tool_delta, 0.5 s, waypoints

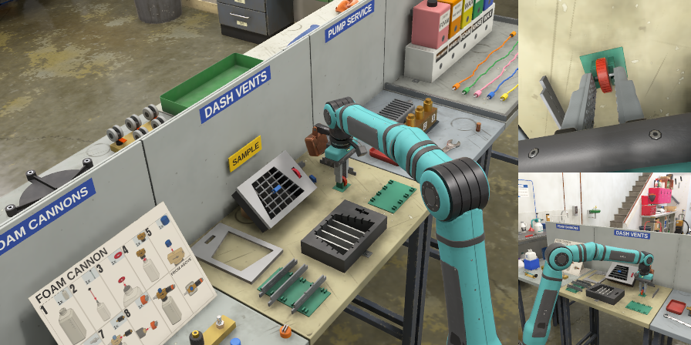R 157 1194 1644, 0 100 0, -63 0 -78, 20. Camera 1234, -5 58 82, 100 8 0

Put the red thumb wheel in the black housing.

R501501483500500500480
